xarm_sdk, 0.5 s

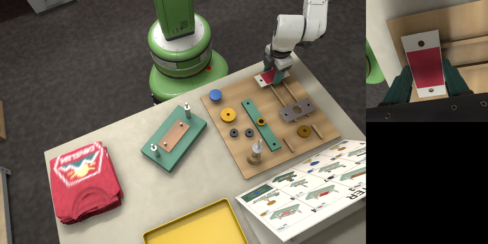R 625 208 843, 0 0 -100, 99 12 0, 53. Base. Camera 1125 -199 1660, -46 4 -89, 28 95 -10
arm.set_servo_cartesian([625.2, 207.9, 843.3, -179.7, 0.0, 96.8])
arm.set_gripper_position(478)
base.move(0.0, 0.0, 0.0)

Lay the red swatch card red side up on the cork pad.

arm.set_servo_cartesian([649.3, 119.6, 907.1, -179.9, 0.0, 102.8])
arm.set_gripper_position(407)
base.move(0.1, 0.1, 0.0)
